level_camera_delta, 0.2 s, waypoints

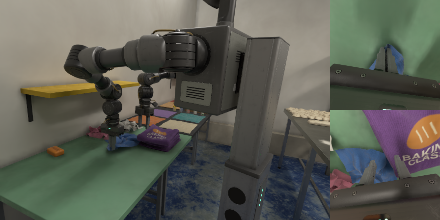R -110 373 1119, -2 100 -5, 85 -1 -53, 44. L -246 426 915, 0 100 -1, -90 0 43, 3. Base. Camera 467, 1 23 97, 100 -6 0

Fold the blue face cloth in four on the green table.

R498500497500500500500 L498500497501499499497 B500500546
